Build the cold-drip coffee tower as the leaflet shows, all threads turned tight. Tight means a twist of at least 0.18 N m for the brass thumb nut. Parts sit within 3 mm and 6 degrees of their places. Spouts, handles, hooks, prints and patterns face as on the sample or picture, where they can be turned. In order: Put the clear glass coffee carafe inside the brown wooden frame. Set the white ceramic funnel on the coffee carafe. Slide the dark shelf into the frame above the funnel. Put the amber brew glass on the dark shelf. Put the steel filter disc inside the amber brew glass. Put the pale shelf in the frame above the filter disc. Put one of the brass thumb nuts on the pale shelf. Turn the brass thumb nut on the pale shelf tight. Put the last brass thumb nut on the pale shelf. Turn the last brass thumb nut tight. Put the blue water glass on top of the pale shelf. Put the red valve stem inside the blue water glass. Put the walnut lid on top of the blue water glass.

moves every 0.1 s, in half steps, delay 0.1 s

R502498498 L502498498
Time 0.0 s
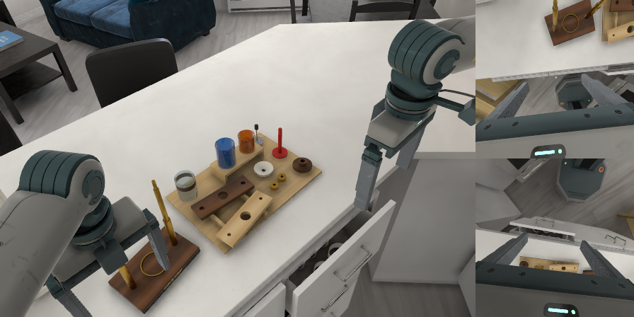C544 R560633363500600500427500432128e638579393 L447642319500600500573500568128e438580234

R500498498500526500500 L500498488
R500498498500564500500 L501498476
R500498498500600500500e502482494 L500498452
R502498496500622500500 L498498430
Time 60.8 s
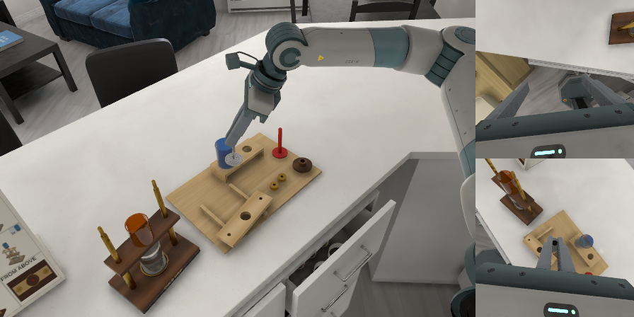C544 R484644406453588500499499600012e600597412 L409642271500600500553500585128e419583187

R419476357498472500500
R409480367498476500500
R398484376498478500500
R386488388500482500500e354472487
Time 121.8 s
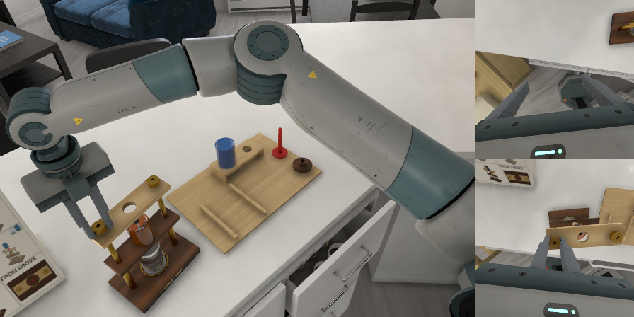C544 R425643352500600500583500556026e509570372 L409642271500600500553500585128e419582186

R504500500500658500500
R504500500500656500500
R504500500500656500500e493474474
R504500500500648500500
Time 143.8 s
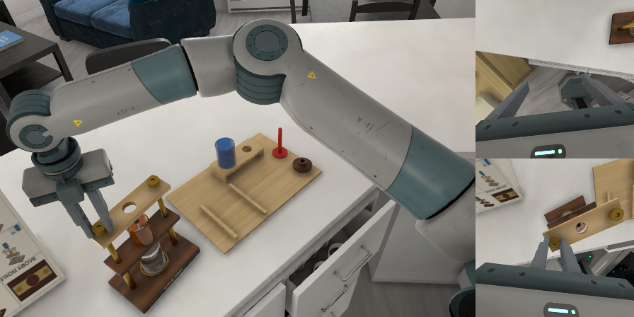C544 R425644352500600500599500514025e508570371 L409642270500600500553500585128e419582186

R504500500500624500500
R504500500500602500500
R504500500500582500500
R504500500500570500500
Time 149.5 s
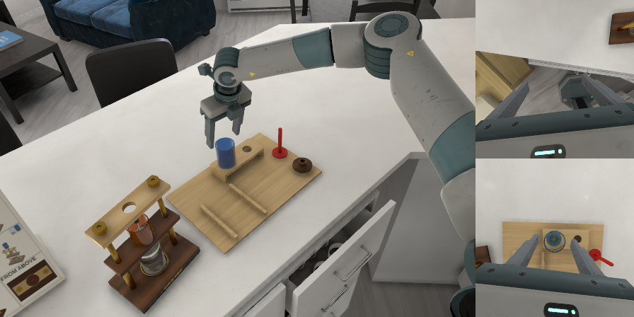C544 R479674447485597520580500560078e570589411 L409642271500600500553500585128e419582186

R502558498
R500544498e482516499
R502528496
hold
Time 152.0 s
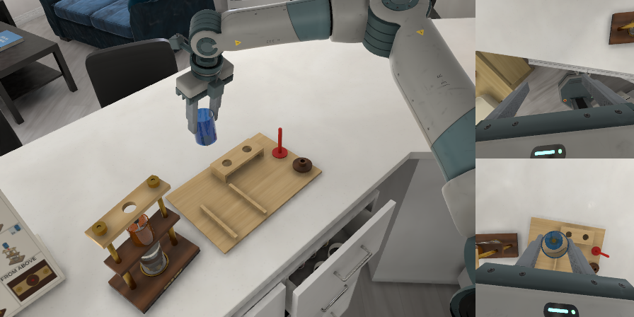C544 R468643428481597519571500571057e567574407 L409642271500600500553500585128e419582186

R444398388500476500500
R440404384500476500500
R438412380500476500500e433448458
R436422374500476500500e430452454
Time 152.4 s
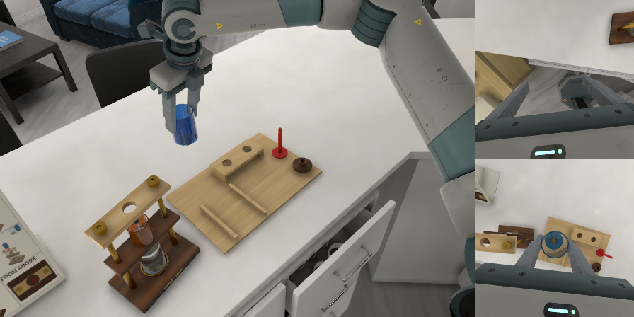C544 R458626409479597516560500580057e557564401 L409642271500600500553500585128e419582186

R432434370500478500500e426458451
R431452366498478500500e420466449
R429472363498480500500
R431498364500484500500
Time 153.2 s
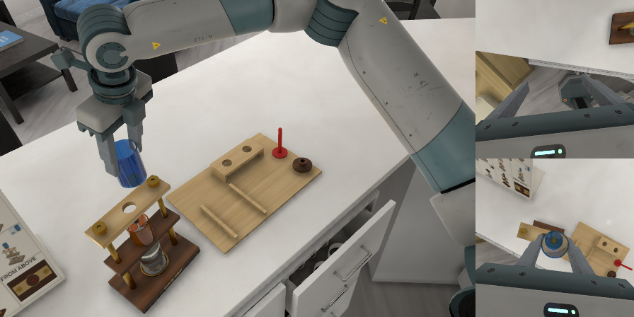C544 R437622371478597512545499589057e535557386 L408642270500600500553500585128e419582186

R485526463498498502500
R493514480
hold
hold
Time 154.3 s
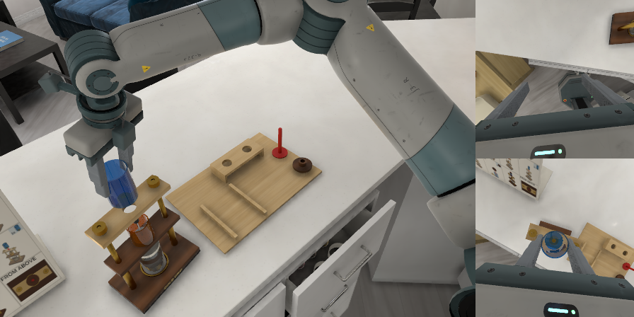C544 R435626366477597511545500590057e532558385 L408642271500600500553500585128e419582186

hold
hold
hold
R504502498
R504510498
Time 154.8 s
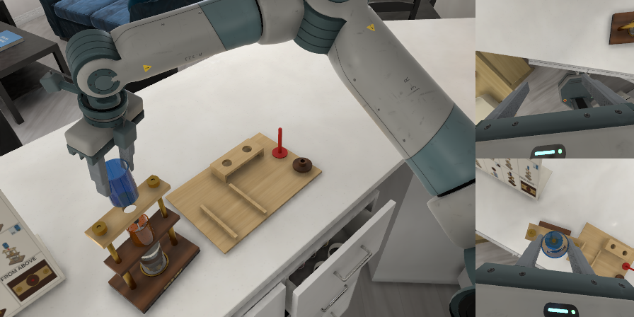C544 R435626367477597511545500590057e532558386 L409642271500600500553500585128e419582186

R504518498
R504524500
R504532500e492512502
R504536500
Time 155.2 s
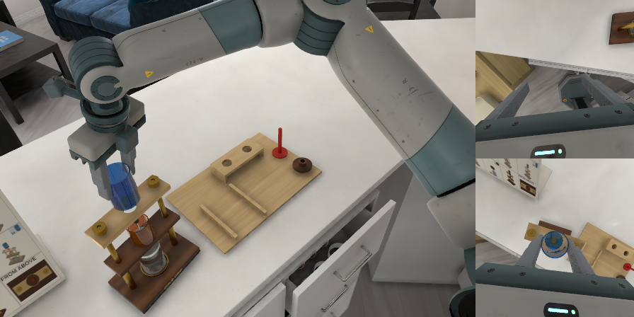C544 R435629367477597511545500590057e532559386 L409642271500600500553500585128e419582186

R504532498
R502522498
hold
hold
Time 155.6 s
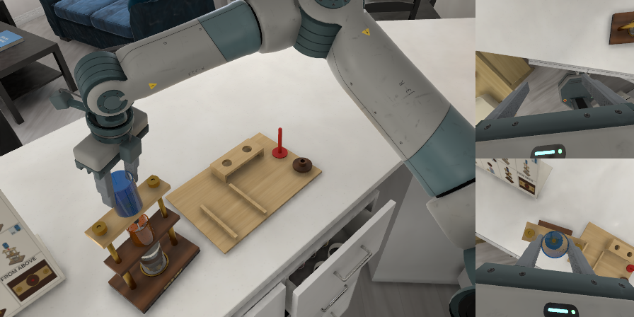C544 R435634366477597511544500590057e532561387 L408642271500600500553500585128e419582186

hold
R504500500500500500517
hold
hold
hold
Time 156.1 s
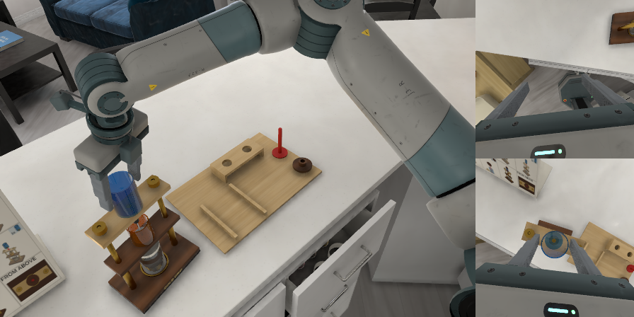C544 R435634367477597511545500590074e531561387 L409642271500600500553500585128e419582186

R504494500
R506476500
R510454500
R532424503
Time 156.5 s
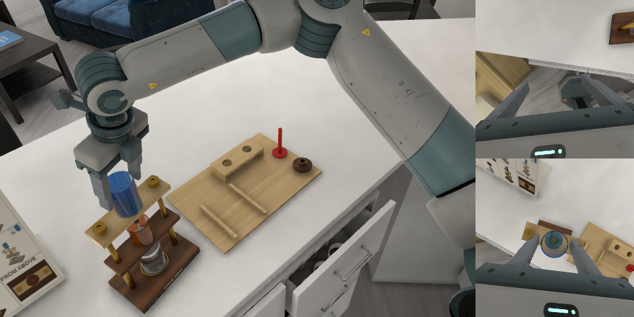C544 R435633367477597511544500590074e531561387 L408642271500600500553500585128e419582186

R560408506
R596424515
R621452530502500502500
R630494555502500502500e620502556
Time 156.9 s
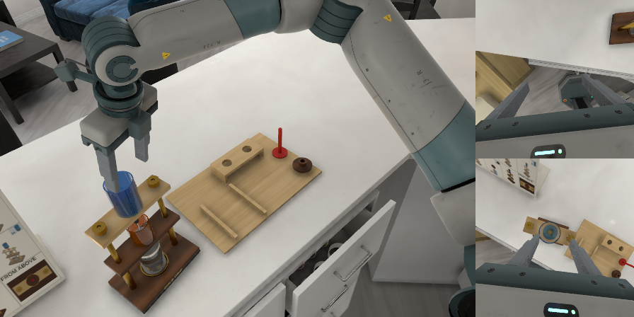C544 R444621368477597511545500590074e539555388 L408642270500600500553500585128e419582186

R625522578502502504462
R615542596502502504500
R607552604502502504500
R598558609504502506500e618562556
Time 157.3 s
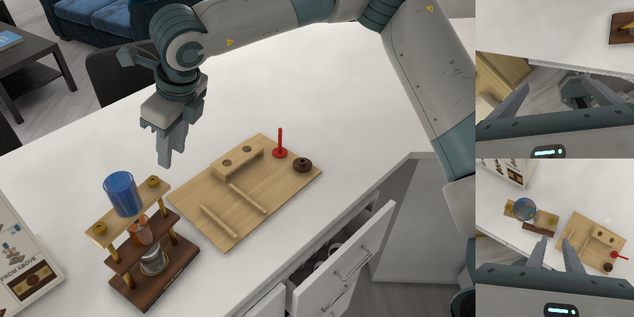C544 R464625382474596513545500589036e563559400 L409642271500600500553500585128e419583186

R594560613504502506500e614564548
R590560615504502506500
R588562617504502506500
R586564617504502506500
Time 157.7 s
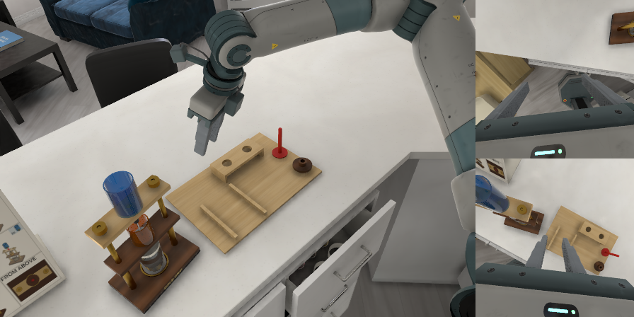C544 R477633397471595515546500589036e577567405 L409642271500600500553500585128e419582186

R582564619504502506500e601574521
R582564619506502506500e598572515
R580566621506502506500e594568509
R580566619506502508500e586570505
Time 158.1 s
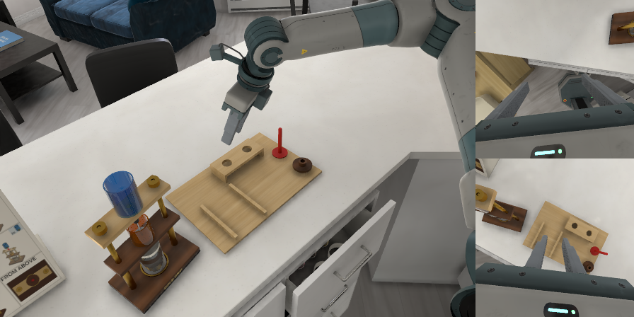C544 R491644418467593517547500588036e598581410 L409642271500600500553500585128e419582186

R580566619506502508500e584564499
R580566619506502508500
R578566619506502508500
R578568619504502506500
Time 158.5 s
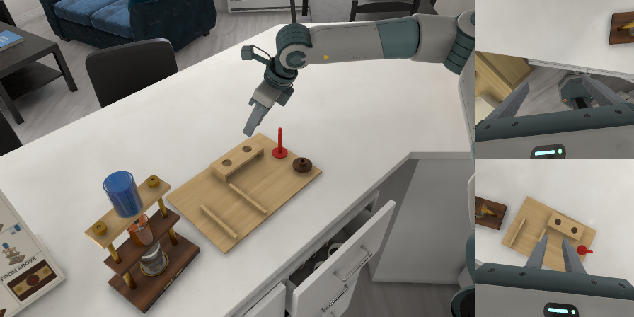C544 R501654435464591519547500588036e609589410 L409642271500600500553500585128e419582186

R578568617504504506500
R576568613506504506500
R570566604506504506500
R559558586506502506500
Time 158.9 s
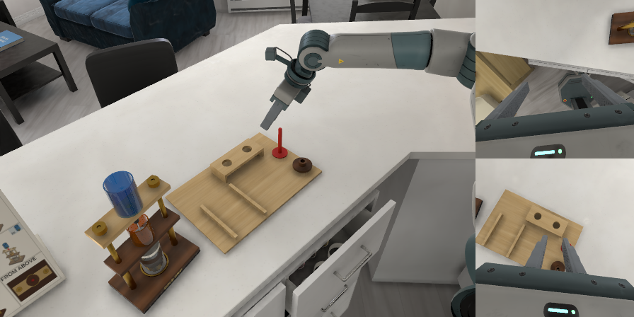C544 R512665453461590521548501587036e618598408 L409642271500600500553500585128e419582186

R546548566
R531534541
R517520523
R510510508
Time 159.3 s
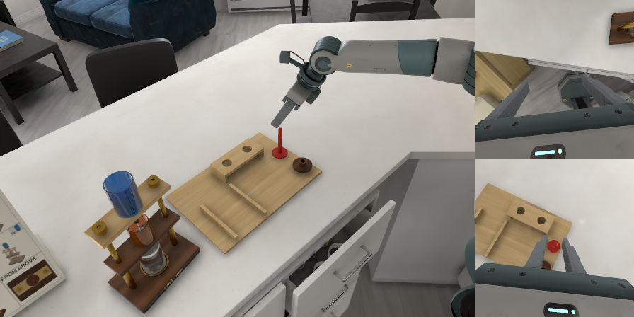C544 R520673464459588523549500587036e622602407 L409642271500600500553500585128e419582186

hold
hold
hold
hold
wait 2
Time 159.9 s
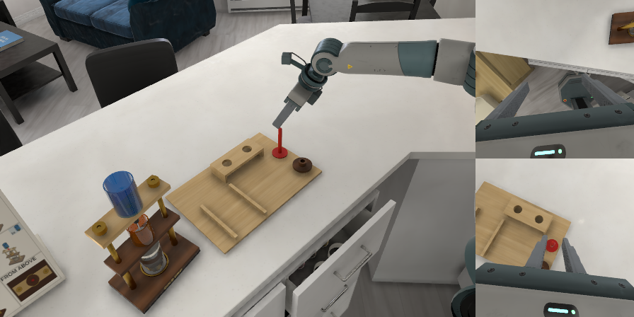C544 R520674464459588523549500587036e622603407 L409642271500600500553500585128e419582186

R498496494
R496496494
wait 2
R500496496
hold
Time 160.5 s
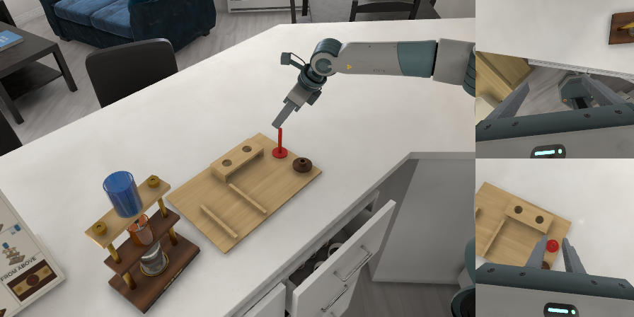C544 R520673464459588523549500587036e622602407 L409642271500600500553500585128e419582186

hold
R502514496
R502530496
R502548496
R500554496
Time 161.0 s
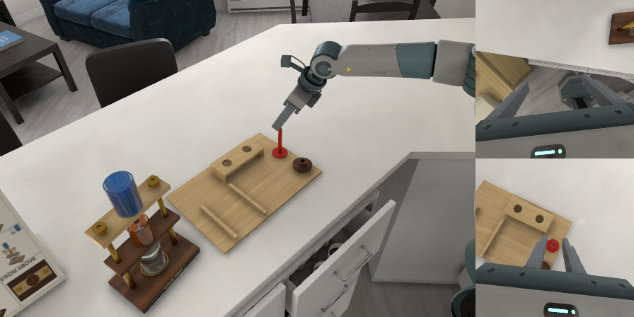C544 R520677464459588523549500587036e621603408 L409642271500600500553500585128e419582186

R500546498
R500536498
R502520498
R502510496
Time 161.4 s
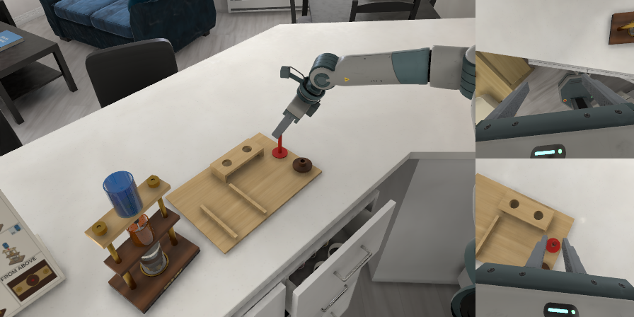C544 R520684464459588523549500587036e620604408 L409642271500600500553500585128e419582187

hold
R502500496
hold
R500498498500500500472
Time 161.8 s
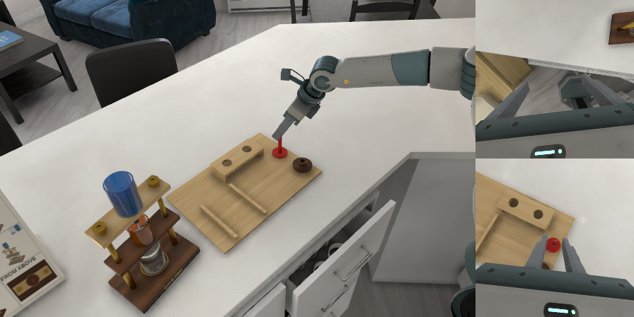C544 R520685464459588523549500587036e620604408 L409642271500600500553500585128e419582186

hold
hold
hold
R500494496
R498476492500498500497
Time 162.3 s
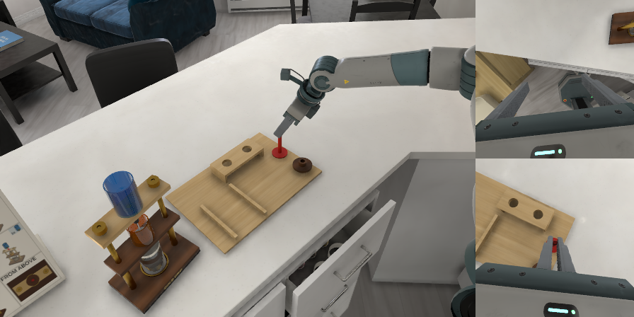C544 R520685464459588523549500587011e620604408 L409642271500600500553500585128e419582186

R492454486
R477424469500492500500
R458402451500488500500
R440390430500484500500
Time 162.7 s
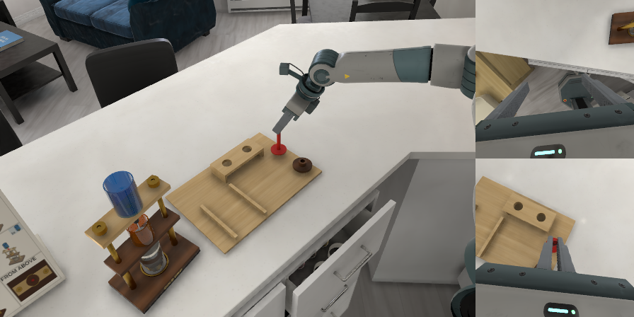C544 R517676461459588521546500589011e621603408 L409642271500600500553500585128e419582186

R431384418500480500500
R425386409500480500500
R423390407500478500500
R421392405500478500500
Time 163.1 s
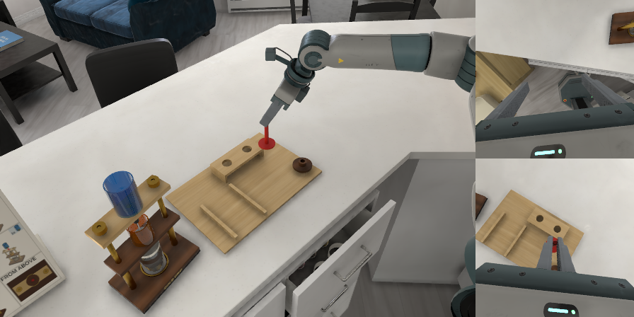C544 R506659448457588517537500593011e616599409 L409642271500600500553500585128e419582186

R419394403500478500500
R419396401500476500500e438446508
R417396401500476500500e432440506
R417398401500476500500
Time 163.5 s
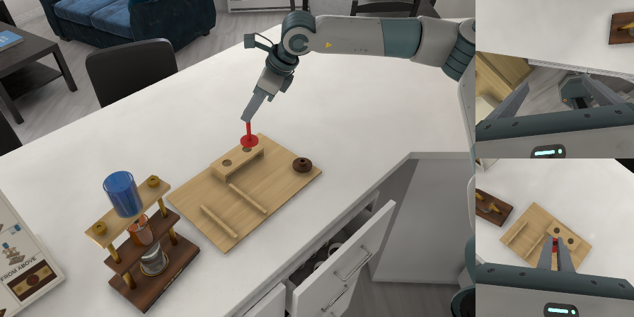C544 R493643434455588512526500597011e608591410 L409642271500600500553500585128e419582187

R417400399500478500500
R417400397500478500500
R417402397500478500500
R415404397500476500500e410438491
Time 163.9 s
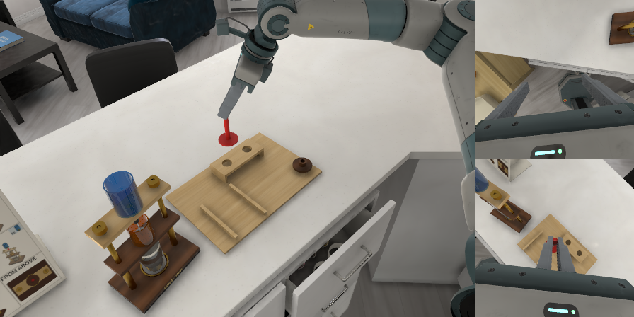C544 R480628419454588507514500599011e596582410 L409642271500600500553500585128e419582187

R414408395500476502500e406434485
R412410393500476502500e403434481
R412414393500476500500e399438477
R410418391500476500500e395438470
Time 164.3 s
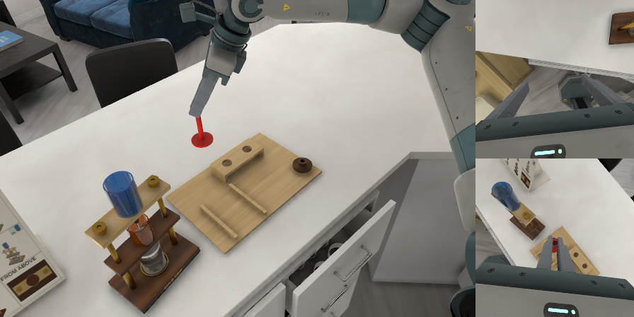C544 R467615403453588501501500600011e582572408 L409642271500600500553500585128e419582186

R408424389500478500500
R406434385500478502500
R406442383500478502500
R404456383500478502500
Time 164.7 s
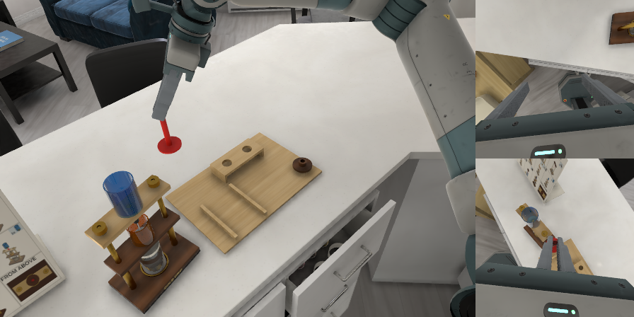C544 R454605388454588496491500600011e570565404 L409642271500600500553500585128e419582186

R406470387498478500500
R417488399498482500500e401482459
R433500418500486500500
R454506442500490502500
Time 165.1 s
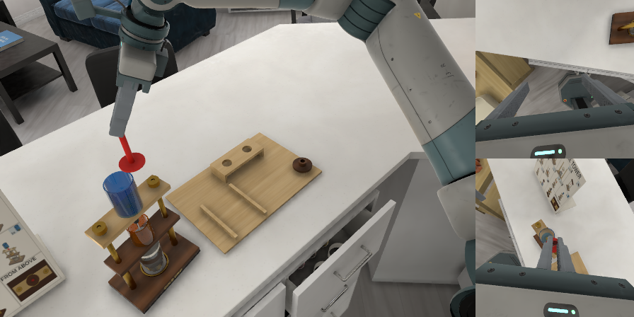C544 R439601372455589490480500598011e553560397 L408642271500600500553500585128e419582186

R473506463
R489504480
hold
R500500496
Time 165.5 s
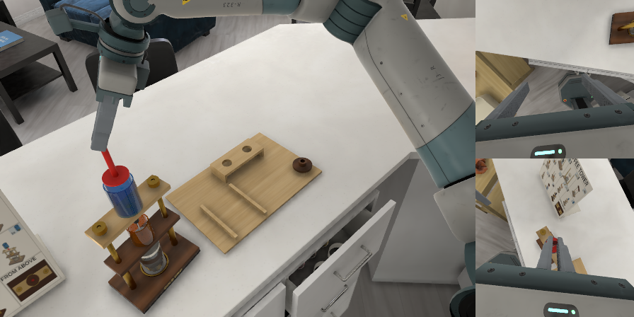C544 R434602366455588489477500597011e547559394 L409642271500600500553500585128e419582186

hold
hold
hold
R504498500
R506498502
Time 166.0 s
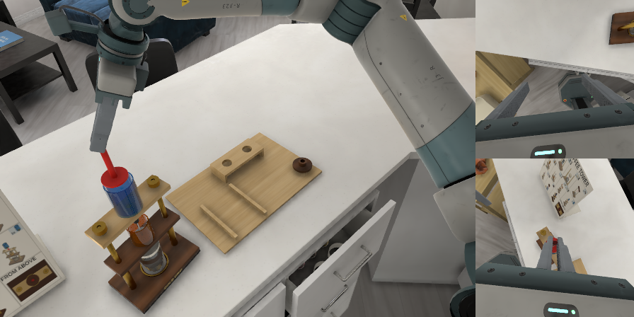C544 R434602365454588489477500597011e546559394 L409642271500600500553500585128e419582186

hold
hold
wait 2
R504504500
R504510500
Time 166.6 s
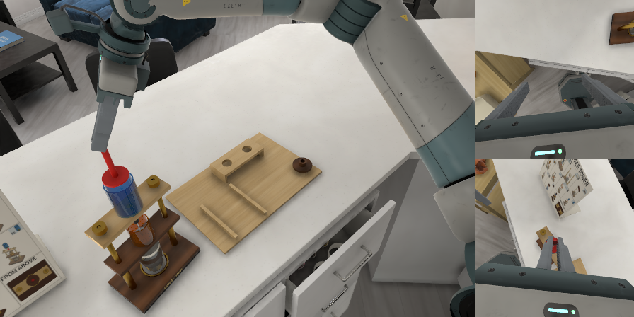C544 R434602366454588489477500597011e546560394 L409642271500600500553500585128e419582186

R504518500
R504524500
R504538498
R504552498
